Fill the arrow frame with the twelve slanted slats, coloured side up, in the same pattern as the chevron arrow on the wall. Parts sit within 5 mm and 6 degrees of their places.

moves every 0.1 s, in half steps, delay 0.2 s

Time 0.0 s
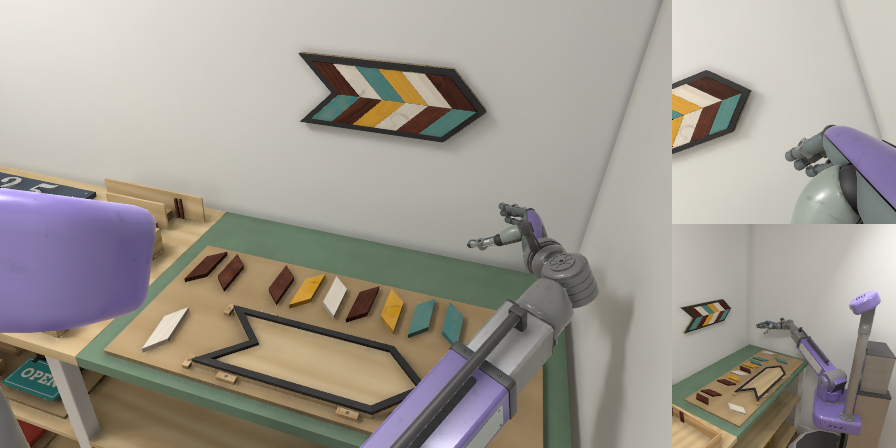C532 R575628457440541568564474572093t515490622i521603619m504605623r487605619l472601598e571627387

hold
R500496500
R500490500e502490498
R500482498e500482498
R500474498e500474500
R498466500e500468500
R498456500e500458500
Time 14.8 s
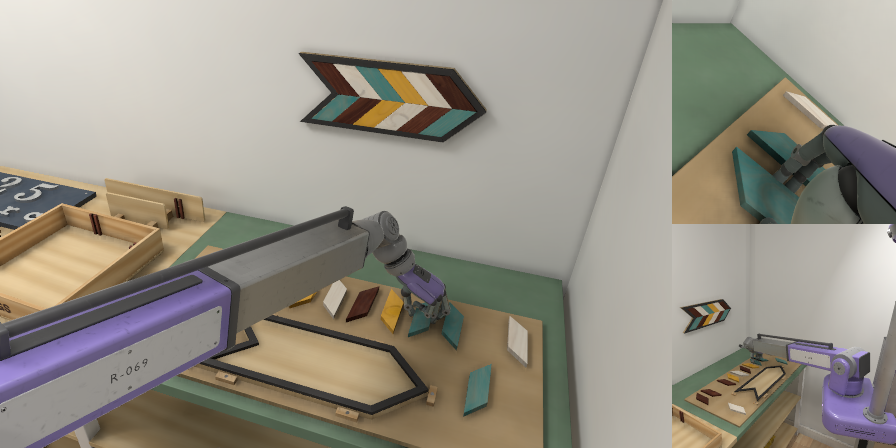C532 R551686461500600500595500469032t515523621i523570623m506570622r492530574l484531565e508631446

R475454463500518500500t502525492i499485497m500487496r500499496l500499496
R462462441500528500500t502522493i499487498m500488496r500499496
R445478416500538500500t502520494i499489498m500489497r500499496l500500498
R434490398500548500500t501517495i499490498m500491497r500499496l500501498
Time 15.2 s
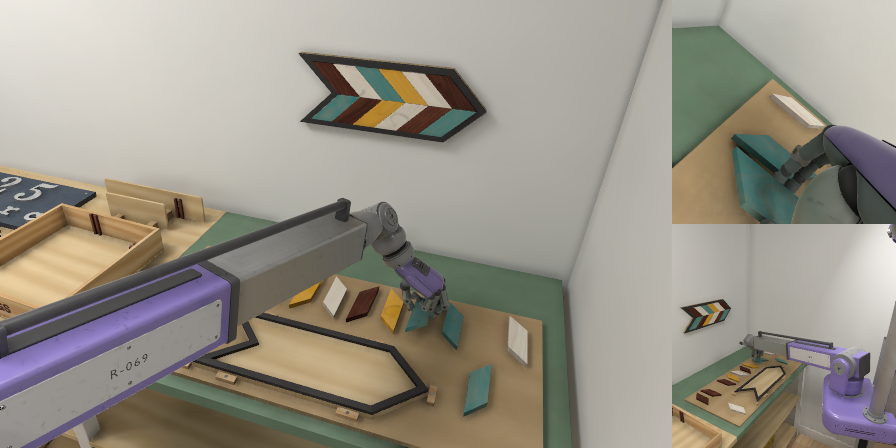C532 R547679456500600500592500461032t515523621i523569623m506569623r492529570l484530560e504624442

R424498383500556500500t501514496i499491498m500492497r500500496
R422500379500558500500t501512497i499493499m499493498
R424502381498556502500m499494498r500500497
R426504387498554502500t501516496i499492499m499493498r500501497
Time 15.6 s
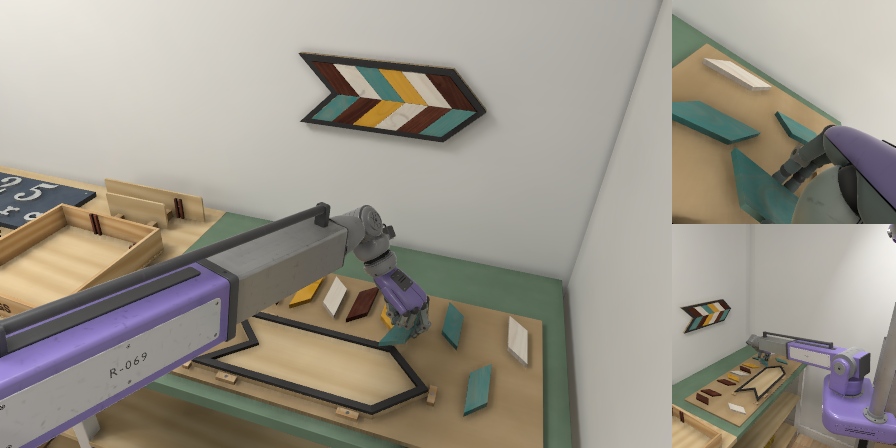C532 R532678432501600501571500430033t515521621i523569623m507569623r492528566l483531557e494623429

R437508404498546502500t501518495m500492497
R451508424498536502500
R468508451498524502500t502517496m500492498
R483506473498514502500
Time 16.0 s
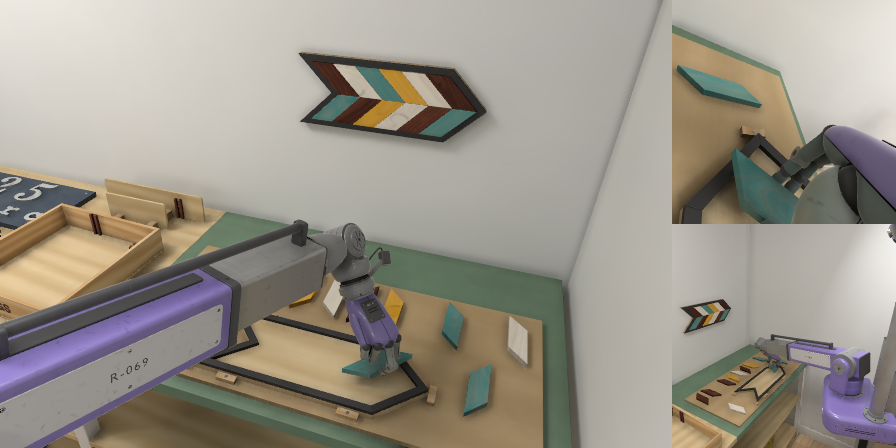C532 R519679413501600501545500411033t515522621i523569623m506569623r492529564l483531557e488624416

R492502488t502515496
R498500496
Rt501513497m500493497
Ri500492498
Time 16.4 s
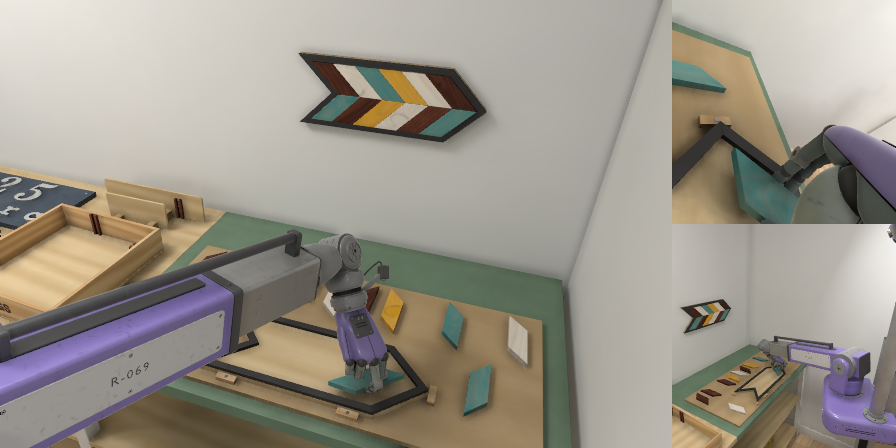C532 R517680409500600500540500408033t515522621i523570623m506570623r492529564l483531557e487624414

Rm500493498
Rt501514497
Rt501518495i499491498m499492497
R500500500t501520494i499490498m499490497
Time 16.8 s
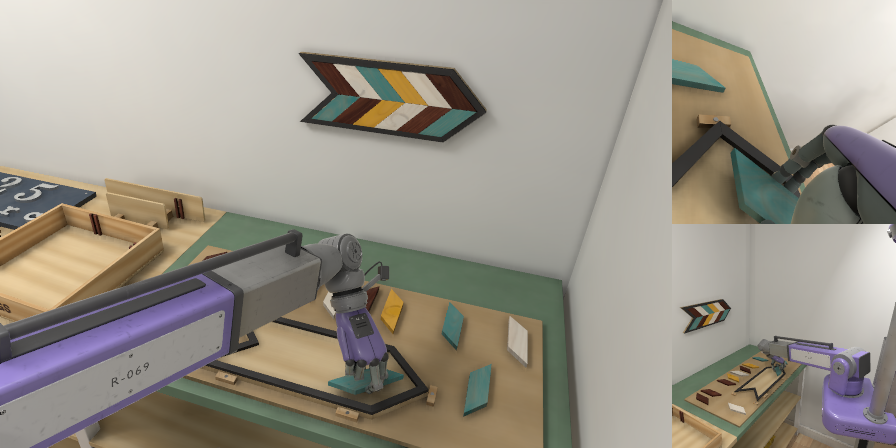C532 R517680409500600500540500408033t515521622i524569623m507569623r492529564l483531557e488624414

hold
Rt502521494
Ri498489498
hold
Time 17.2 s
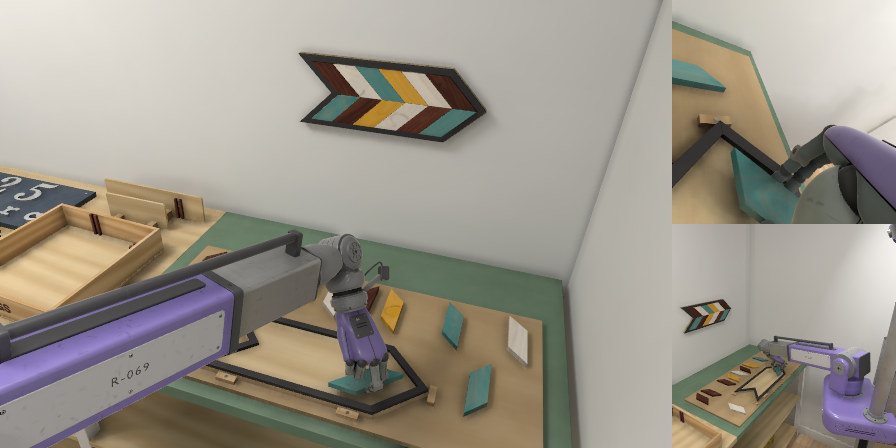C532 R517680410500600500540500408033t514522621i524569623m506569623r492529564l483531557e488625414

hold
R498508498500502498500t502519495i499490498
R498516498t502518495m500491497
R498520500498502500500t502517496i499491498
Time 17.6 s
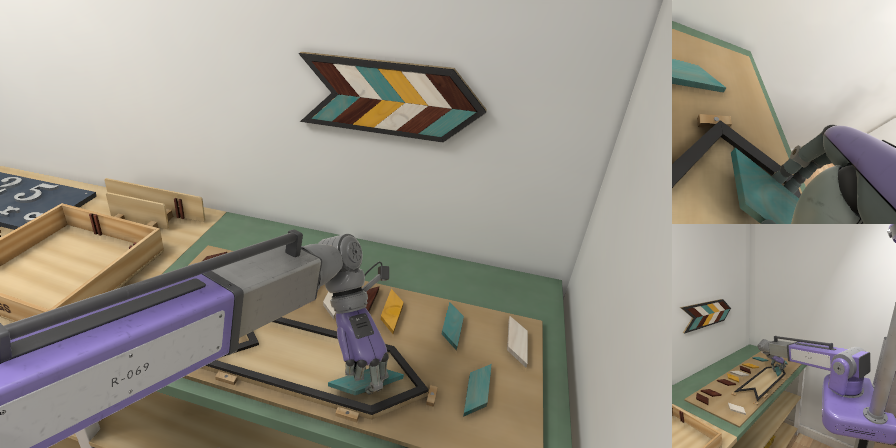C532 R517681409500600500539500408033t514522621i523569623m506569623r492529564l483531557e487625414

R498516500
hold
Rt502518495
hold
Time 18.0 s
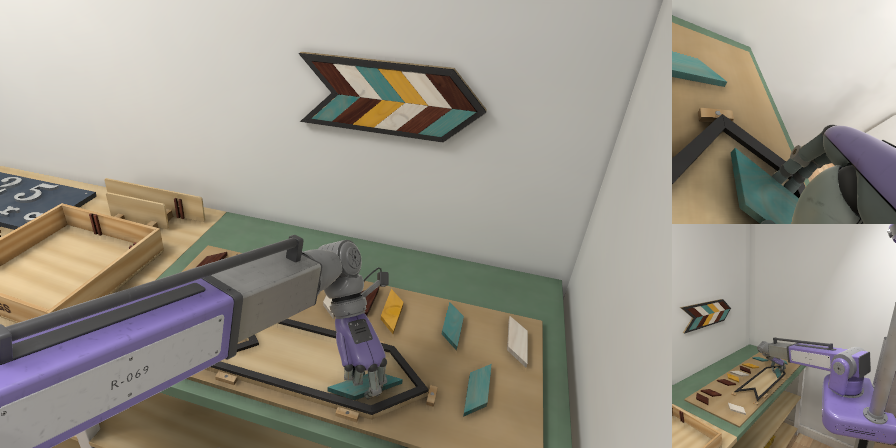C532 R517684409500600499539499408033t515521622i523569623m507569623r492529564l483531557e487628415

R500500500
Rt503519495
hold
Rt502515497i499493499m499493498
Rt500505499i500497500m500498499r500500499
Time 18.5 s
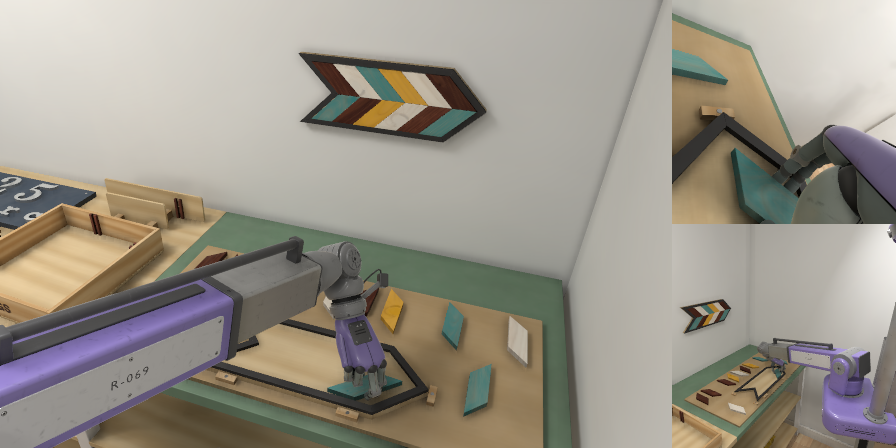C532 R517684410500600499539499408033t515522622i523569623m507569623r492529564l483531557e488628415

R500500498t499500500i500500499m500501500r500500501l500500501
Rt499499500i500500499r499500500l499500500
R496500498498500498500i500501500m500501500r500500499l500500499
R488496496490498496500t500499500m500501500r500500499l501500500
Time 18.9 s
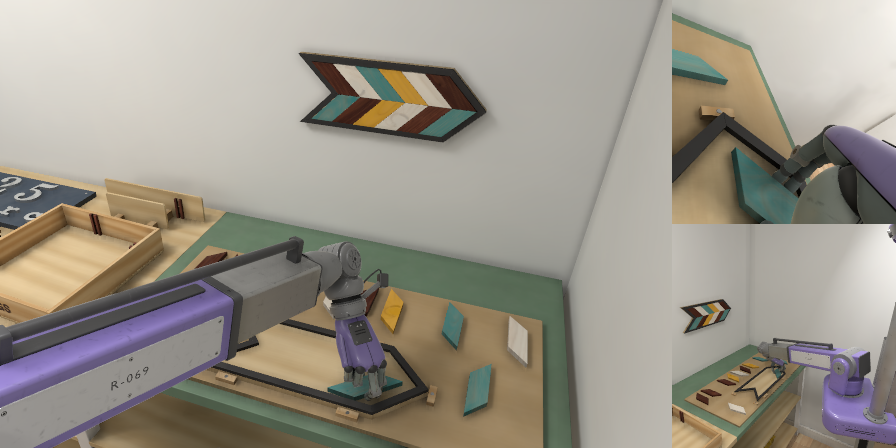C532 R517684409500600499539499408036t515520622i524571622m507571623r492529565l482531557e488628415

R476490491482494491500t500497500i500503501m500503500l501500500
R470488489476492489500t500493500i500507500m500508500r500500503l500499504
R468488487474492487500t500495500i500507500m500508500l500500505
R484492487482496491500t500498500i500505500r499501509l500501509
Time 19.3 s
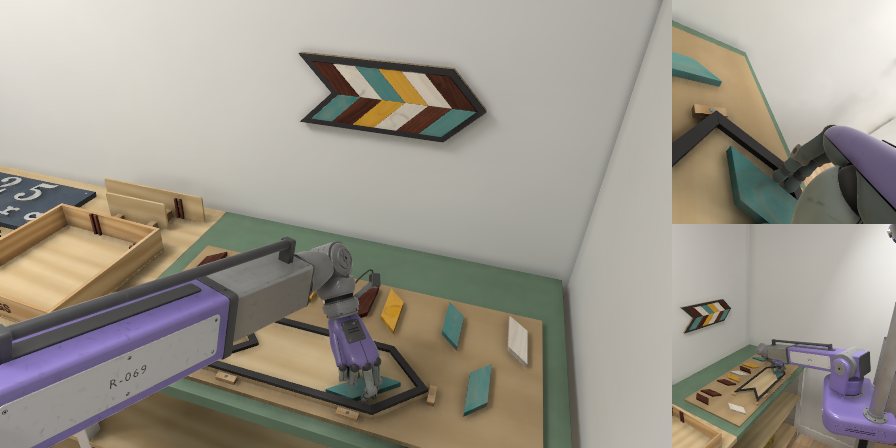C532 R513683408506599489541487410043t515517622i524574623m507574623r492529565l483531557e482630417

R504496488490498496500i500503500l500501506
R525498485r499501504l500500506
R535498483t500501500r500501503l500500505
R535498485r500501503
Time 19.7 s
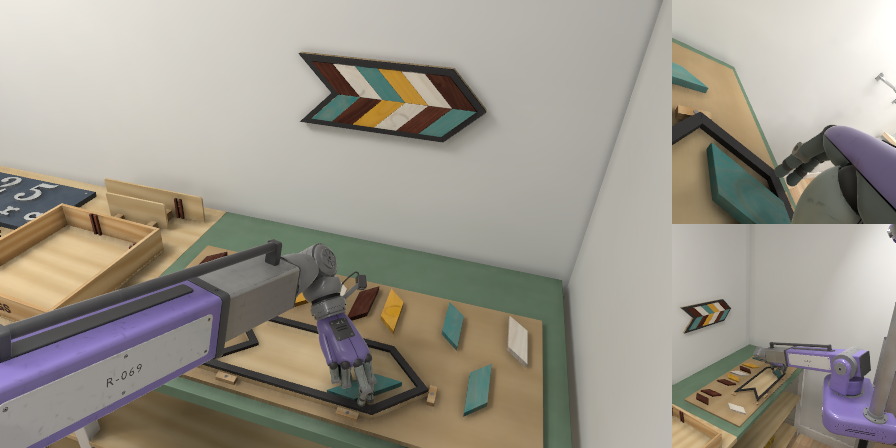C532 R514682405510597480543478412051t515514622i524580623m507580623r492530574l482531566e479632418

R526500489r500501503
R514500493t500502500l500501502
hold
Rt500503500r500500501l500501502
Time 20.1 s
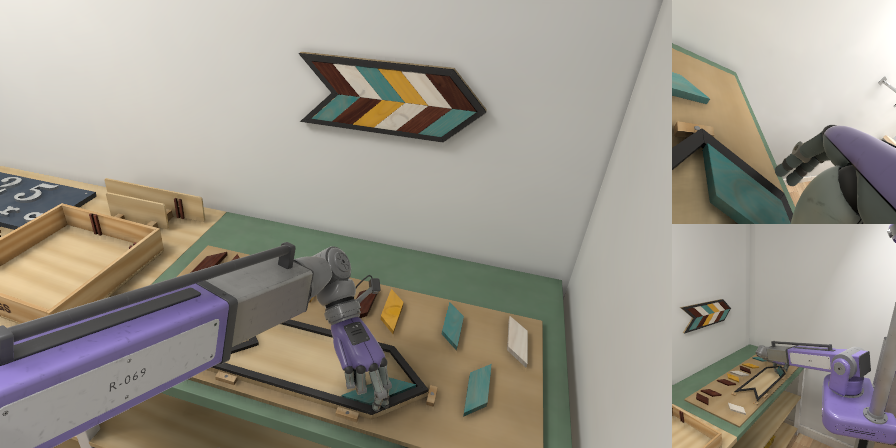C532 R519682403510598480542478412052t515514622i524580623m507580623r492531577l482531569e484632416

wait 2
R496498506
R494494512t500504499
R492482514500498500500
R491468516500496500500t499500500
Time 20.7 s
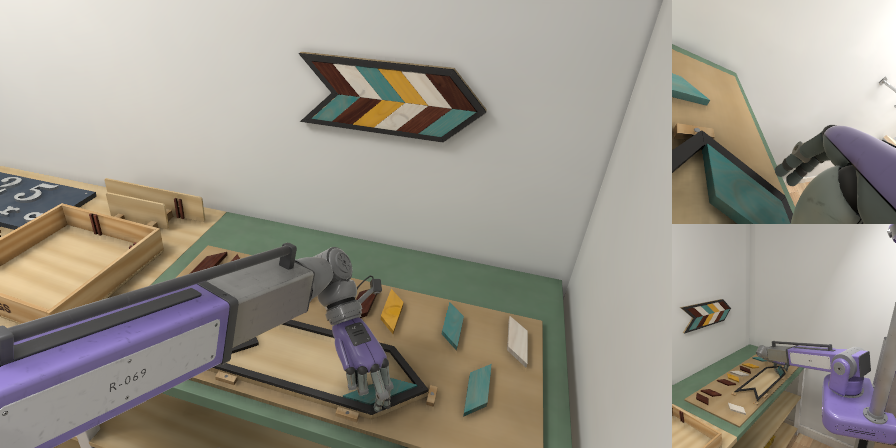C532 R518682404510597480542478412049t515516622i524580623m507580623r492531578l482532570e484632417

R483460527502492500500t500498500
R472462545504488502500
R455476570506480502500
R445488594506474504500
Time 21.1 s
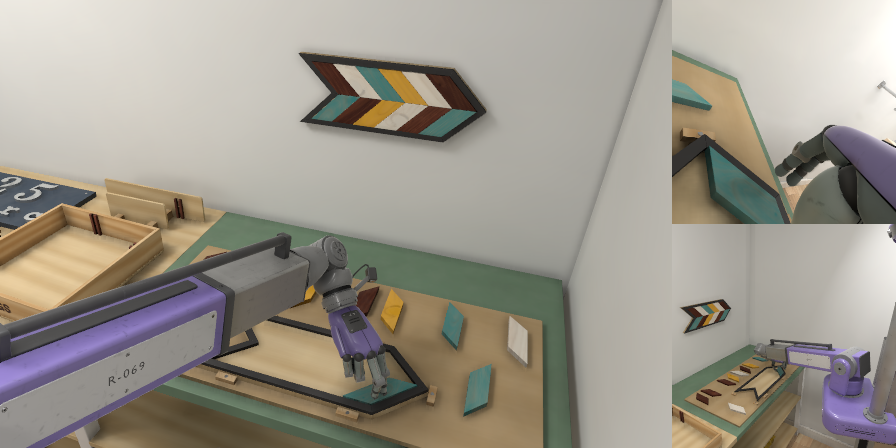C532 R515675410510598482547479414050t515516622i524580623m507580623r492531578l482532570e480626420

R436496610508470504500
R432498618508468506500
R430498622508468506500
R428500623508466508500
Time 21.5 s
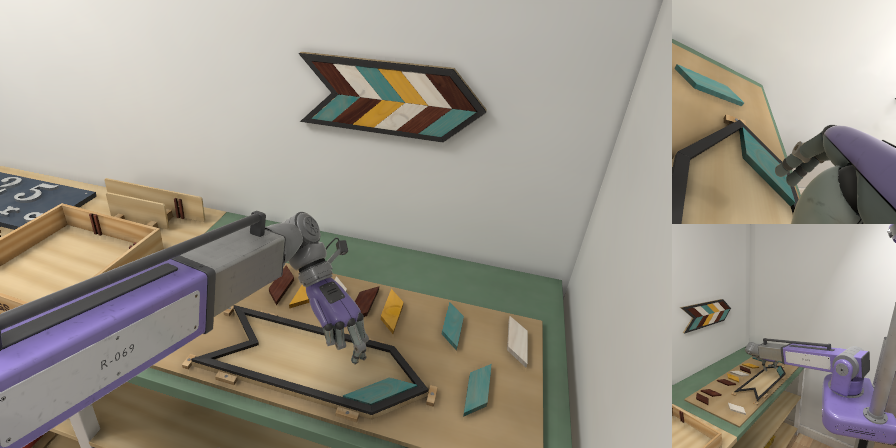C532 R503674431511599488563484424050t515515622i524580623m507580623r492531578l482532570e466623433

R427500625508466508500
R428500623508466508500
R430506624508466508500
R432514620508466510500
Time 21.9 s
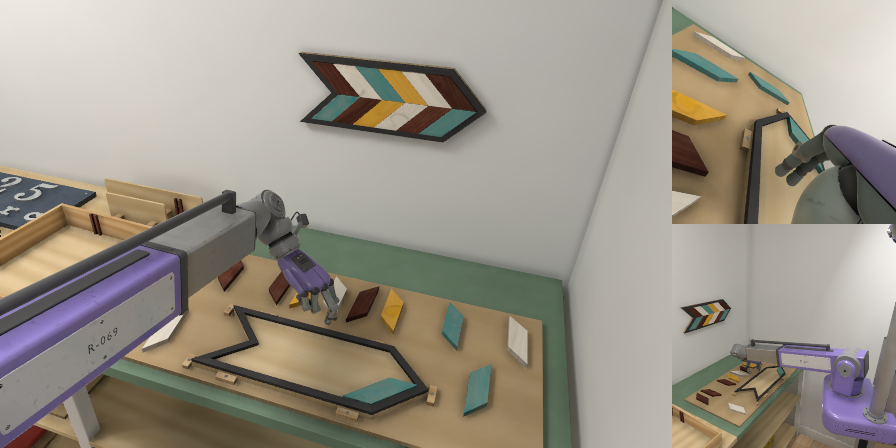C532 R488674456508600494580490440050t515515622i524580623m507580623r492531578l482532570e452622449

R436526614506468510500
R442534600506472508500
R455536578506478506500
R470530551504486504500
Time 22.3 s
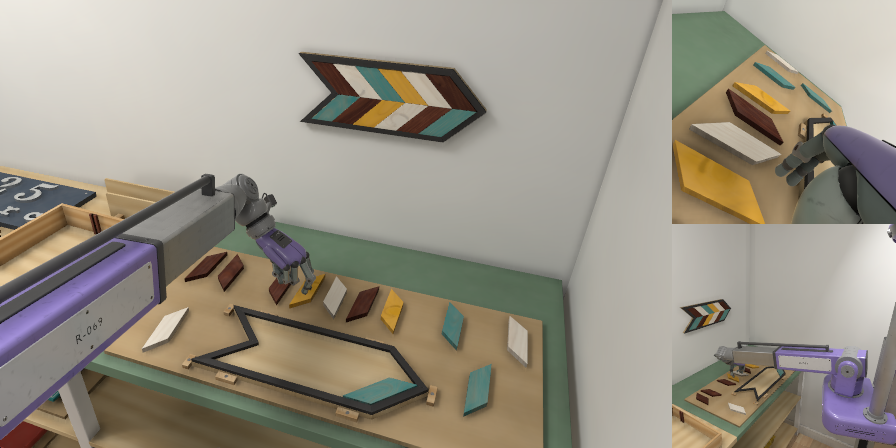C532 R476677477503600498590496457050t515515622i524580623m507580623r492531578l482532570e441625464

R485518527502492502500
R496508512502496502500
hold
hold
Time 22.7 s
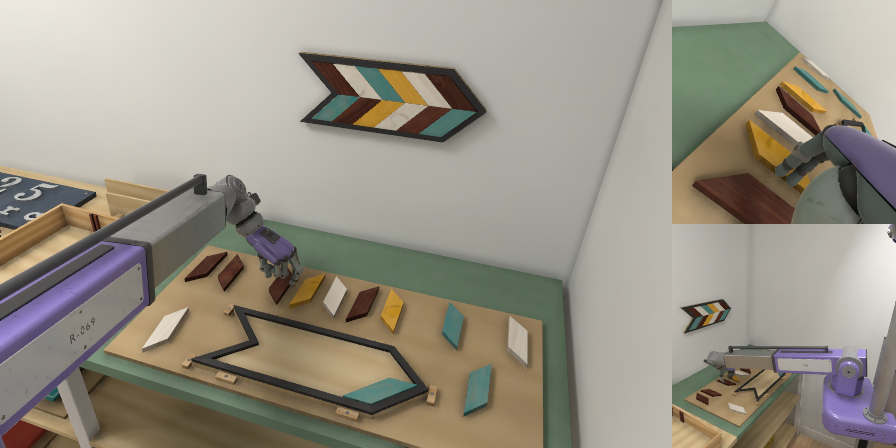C532 R470683487501600500594499465050t515515622i524580623m507580623r492531578l482532570e438628469

hold
R500498498
R500500498m500498500
R500508502t500504501i500496500m500495500
R502518504t500507501i500492500m500491500
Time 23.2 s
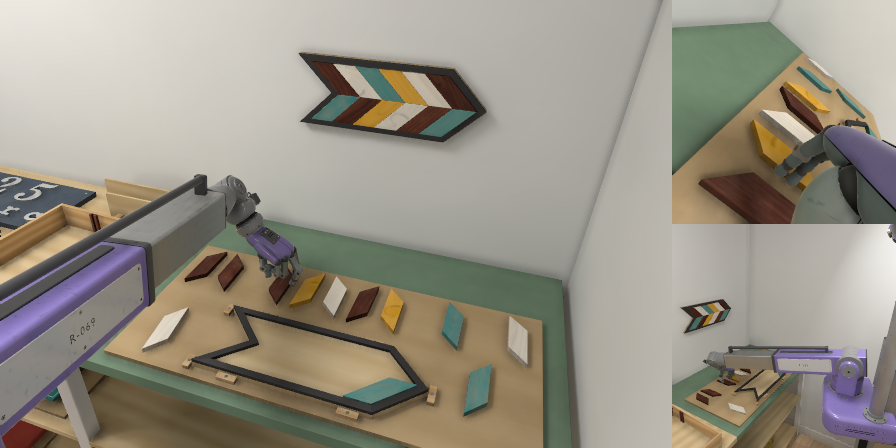C532 R470683487500600500594500465049t515515622i524580623m507579623r492531578l482532570e438628469

R502520502t500510500i500490500m500495500
R502514500i500495500m500495500
Rt500499500m500499500
R502502498t501511497i499492499m499492498r500500497l501500498
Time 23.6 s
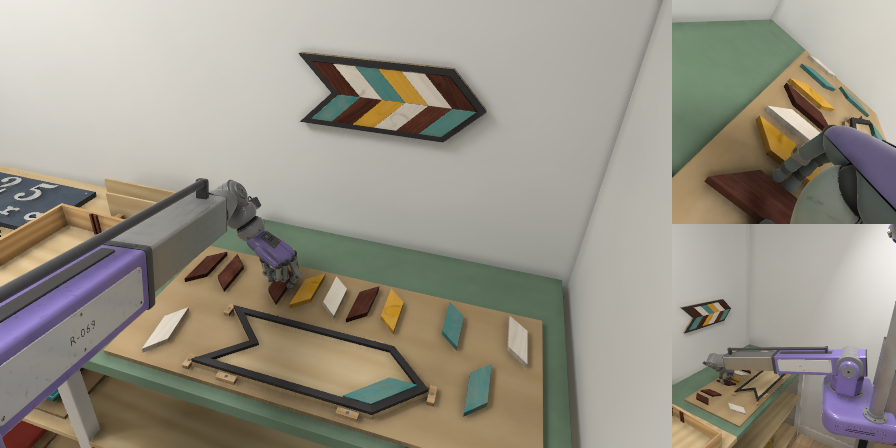C532 R471687488500600500594500465035t515522622i524572623m507573623r492531578l482532570e438631469

R500502498t503525491i498486497m499486495r500499496l501499496
R500500498t503529488i498484496m499485494r500499496l502499496
R500496498t503526491i499487497m500487496r500499496l502499496
R502490496i499485497m500486496r500499496l502500496
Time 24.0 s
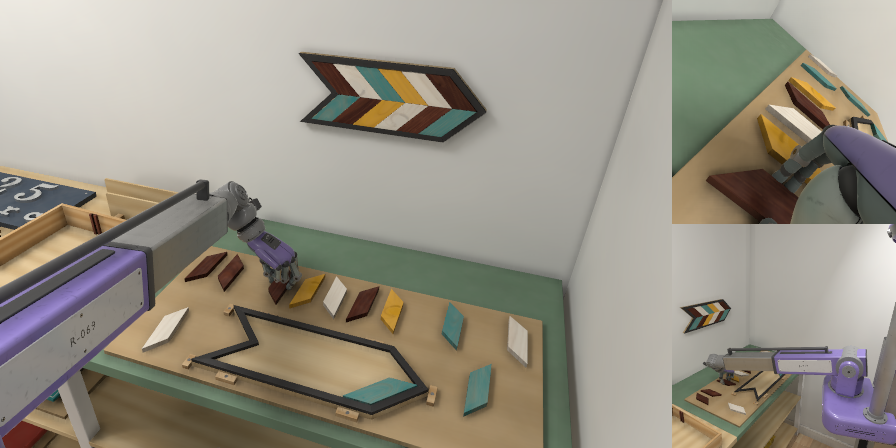C532 R471687488500600500594500465032t515523621i523570623m506570622r492530575l483531567e438632470

R506474492500498502500t502524492i499486497r500499496l501499496
R513458484500494500500t502522493i498487498m499487496r500499496l501499496
R527454465500486500500t501519494i498489498m499489496r500499496l500500496
R544460446500476500500t501517495i499490498m499491497r500499496
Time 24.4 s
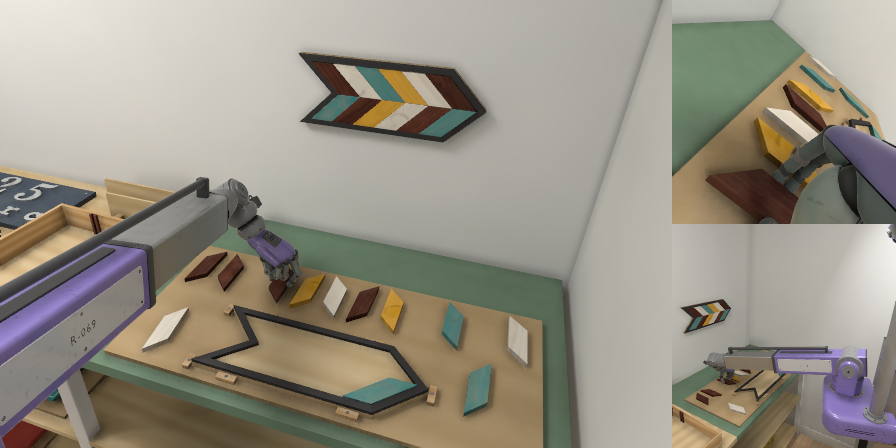C532 R472683486500600500594500467032t515523622i524570623m507570623r492529571l484530562e440628468

R563476420500466500500t501514496i499492498m500492497r500499496
R578490403500460500500t501513497i499493499m500493498r500500496l500501498
R586498393500456500500i499493499r500500496
R592498389500454500500t501518496i499491499m499491498
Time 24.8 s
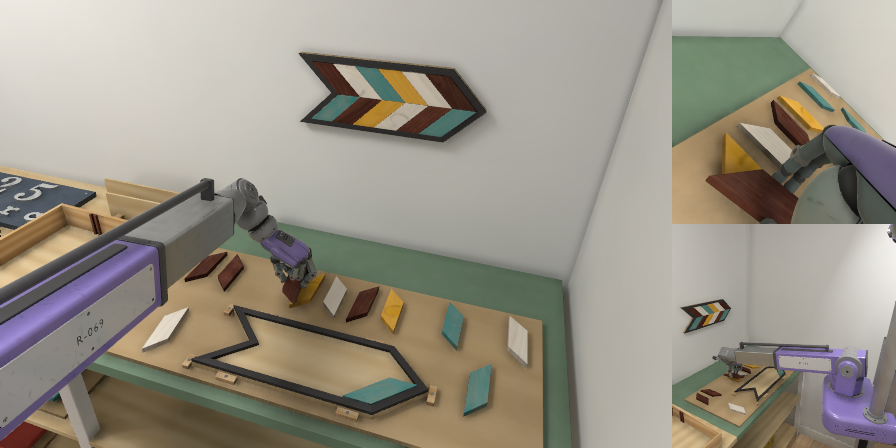C532 R483678472500600500599500488033t515522622i523570623m507570623r492528567l483531558e448623448

R592498387500452500500t501518495m499491497r500500497
R592498387502452498500
R590500389502454498500t501515496i499492498m500492497
R588502391500454498500t501513497i500493499m500493498
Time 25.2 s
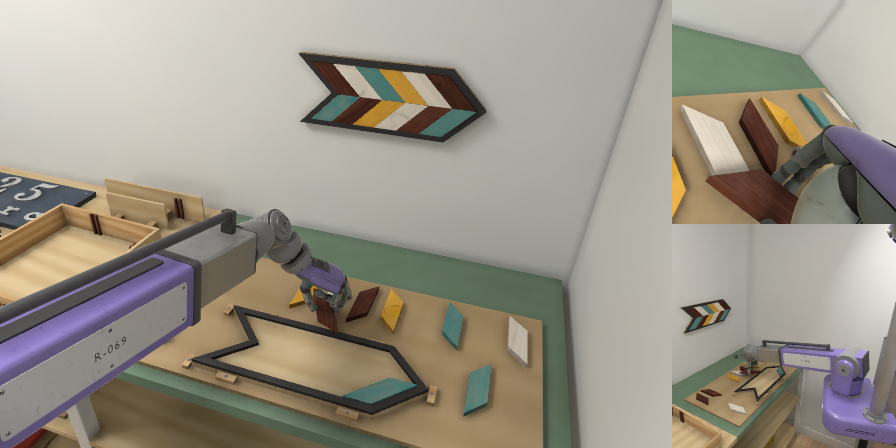C532 R504678448500600500597500525033t515522622i523570623m506570623r492528564l483531557e464622419

R580504403500458500500t501512497m500494498
R567506416500466498500t501513497m500493498
R550506440500476498500
R531506461500484498500
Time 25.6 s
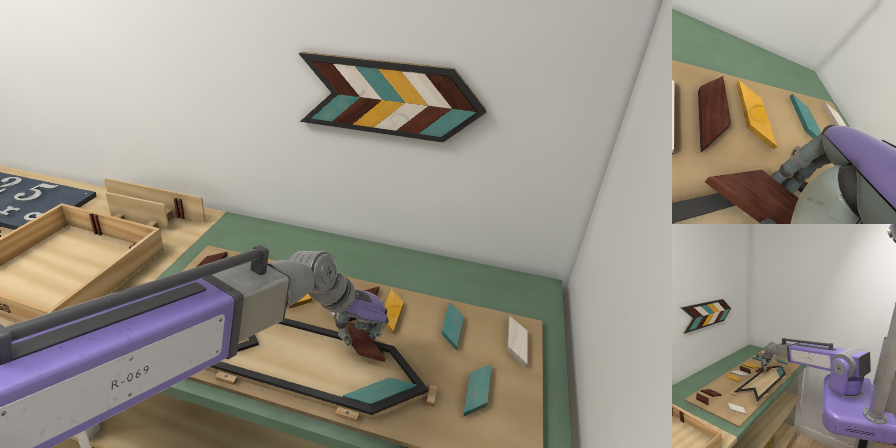C532 R518679431500600501588500548033t515522622i524570623m506570623r492528564l483531557e479623395

R515504481498490500500t501511497i499494498m499494498
R504502492t501511498i499494499
hold
Rt502516496i499492499m500492498
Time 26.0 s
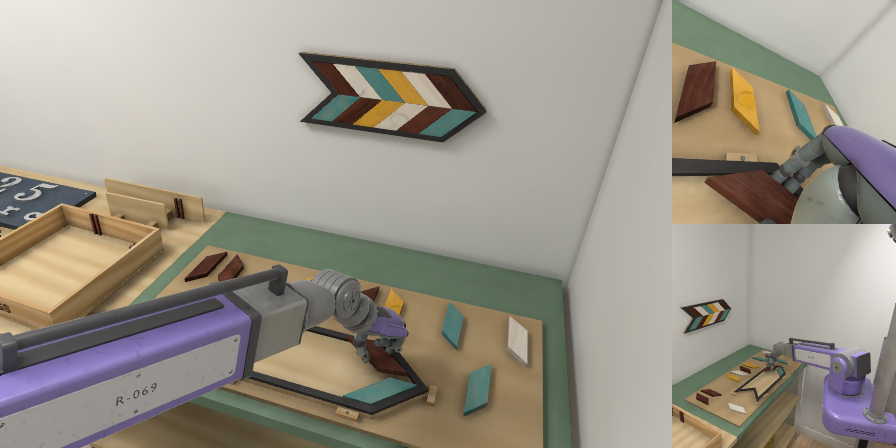C532 R522680425500600500583500555033t515522622i524570623m506570623r492528564l483531557e484624390

Rt502518495
hold
Rt501515496
R498504500t501513497i499493499m500493498
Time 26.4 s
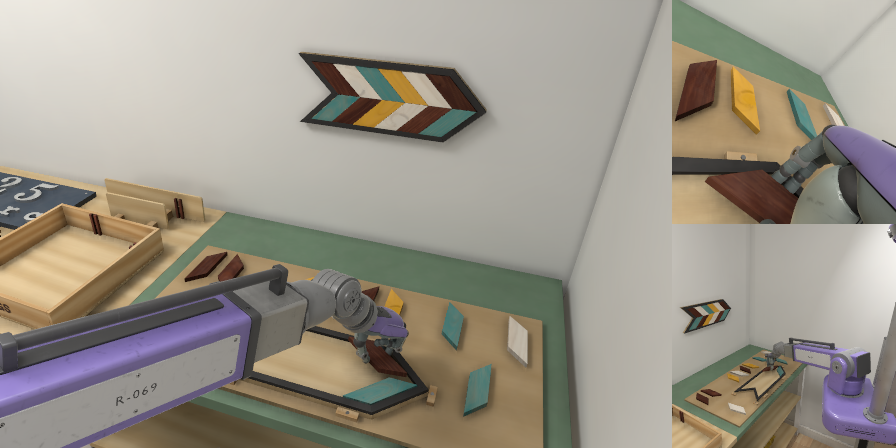C532 R522680425500600500584500555033t515522622i524570623m506570623r492528564l483531557e484624390

R496512502502502500500t501512497
R496518502
R498518502t501511498i499494499m499494498
R498512500
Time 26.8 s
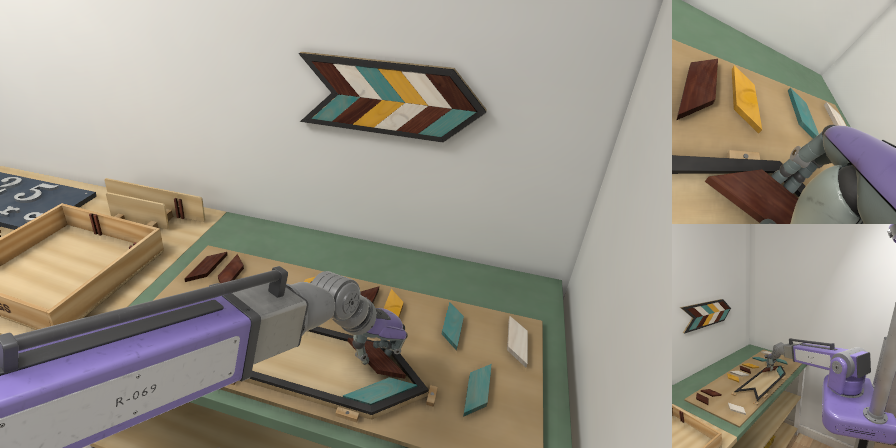C532 R522683426500600501584500554033t515522622i524570623m507570623r492528564l483531557e483626390

hold
Rt501513497
R500500500
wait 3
Rt501507498i500497499m500497499r500500499
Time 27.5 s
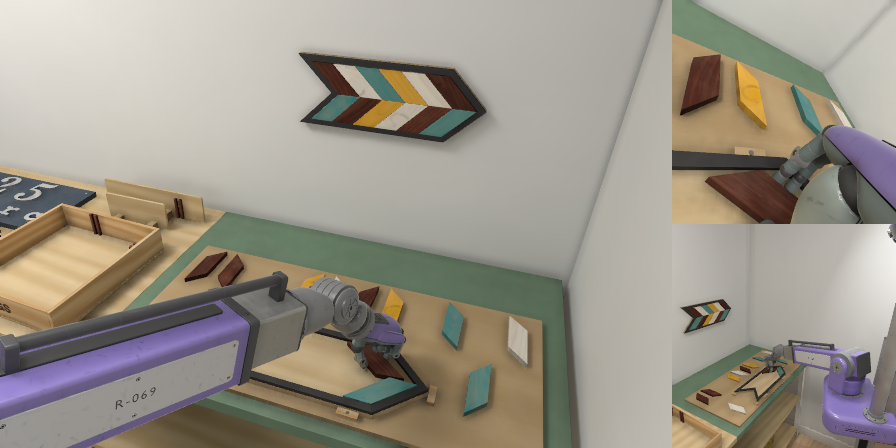C532 R522684426500600501584500554034t515521622i524570623m506570623r492528564l483531557e483627390

Rt500499500i500499500m500499500r500500499
R500502500500502498500i500501500m500501500r499500500
R498500502r499500500
R492496510506506490500t500499500i500501500m500501500r500500499
R487492518511512482500i500502500m500502500r500500499
R483488523513514476500t500495500i500505500m500505500r500500501l500500501
R483488525513514474500t500494500i500511500m500508500r500501505l499501504
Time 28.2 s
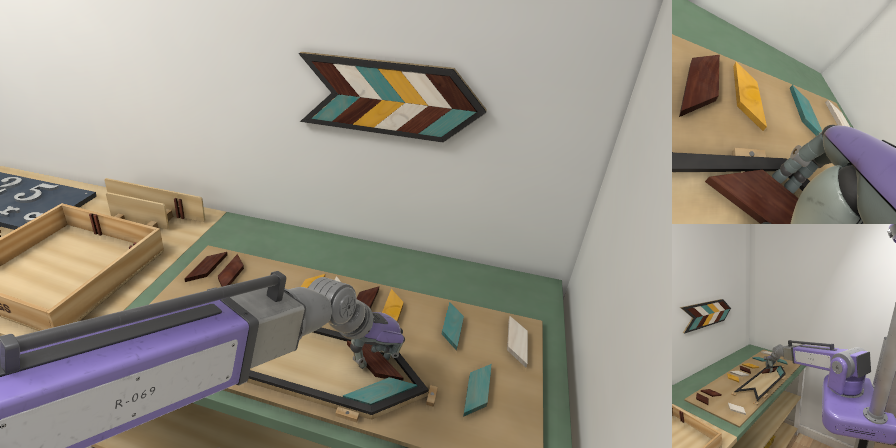C532 R521684427505600503586495551037t515519622i524571623m506571623r492528565l483531557e479629391

R495492516511510480500i500509500m500507500r500501505l500500506
R510496504506506488500t500499500i500504500l500500509
R528496495r499502508l500501507
R538498489
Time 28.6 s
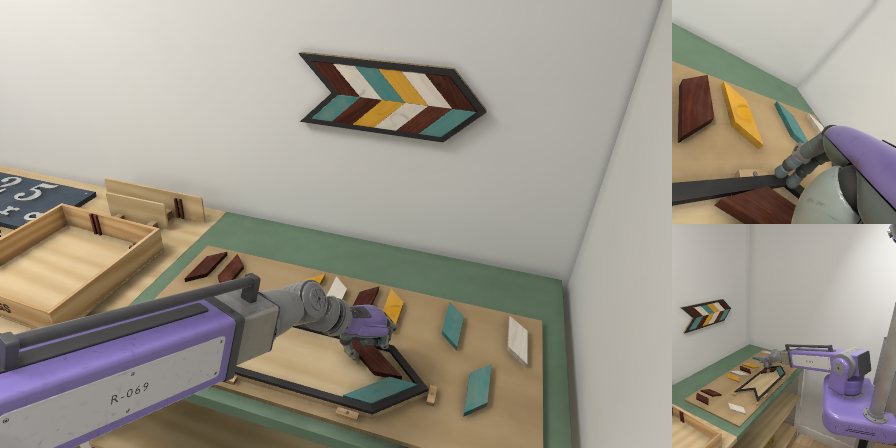C532 R520682431519598510588478543052t515514622i523580623m506579623r492529569l482531561e473631393

R538498489t500502500r499502505
R528498491l500500502
R514498495t501502500r500500501l500500504
Rr500500501
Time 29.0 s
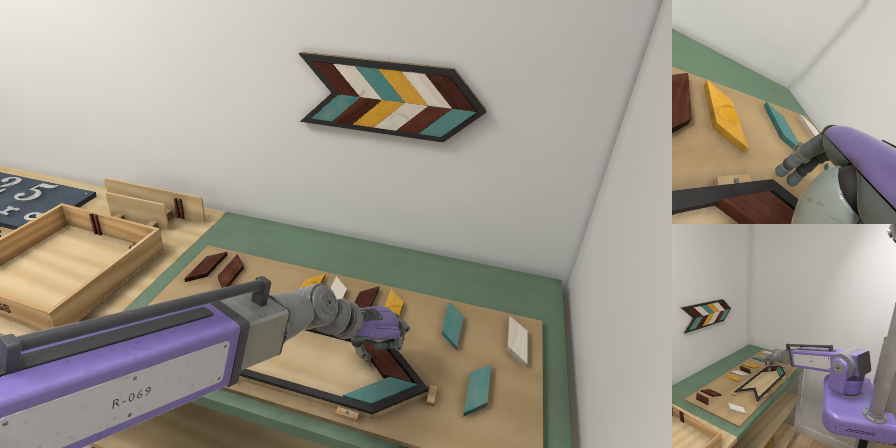C532 R527682430520597510588477543052t514514622i523580623m506580623r491531577l482532567e478631392

Rl500500502
hold
Rt501503499
R496498498
R490498496
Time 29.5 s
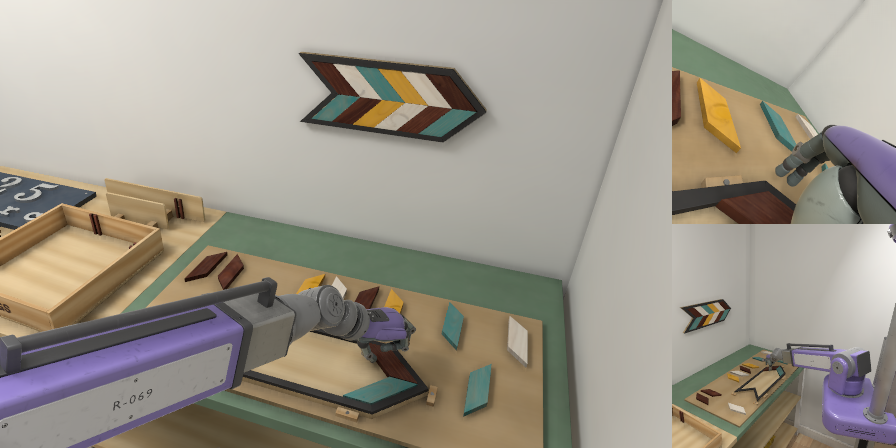C532 R528682429521597510588477543051t515514622i523580623m506580623r491532578l482532570e479631391

R488490496
R490476502500504502500t500500501
R493462518500512504500t500499501
R493460540498520506500
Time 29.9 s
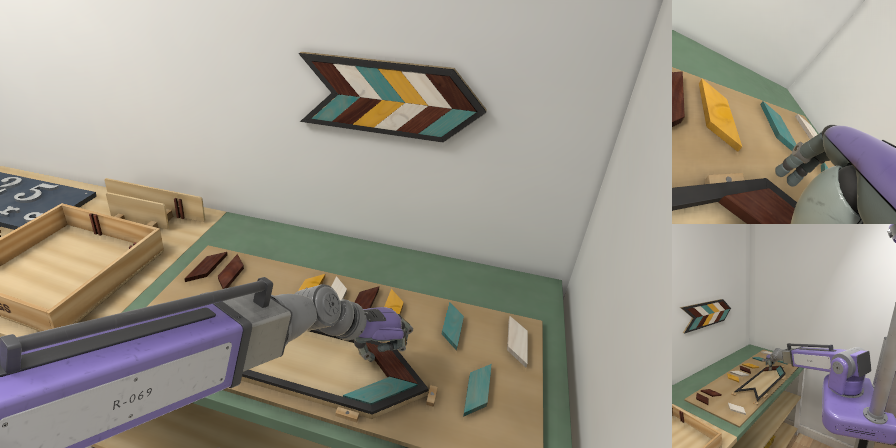C532 R526679429520598509589478541049t515516622i523580623m506580623r491532578l482532570e477629391

R490468568496534510500
R487484596496548514500
R484502615497560516500
R482516625499566518500
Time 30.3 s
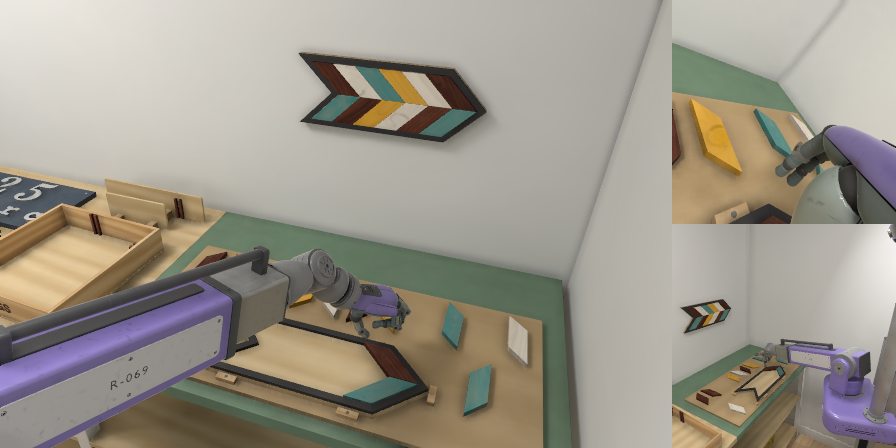C532 R524674441515599504597485521050t515515622i523580623m506580623r491532578l482532570e476623410

R480528619499564518500
R484532604501554516500
R487532578502540512500
R492526552502528508500
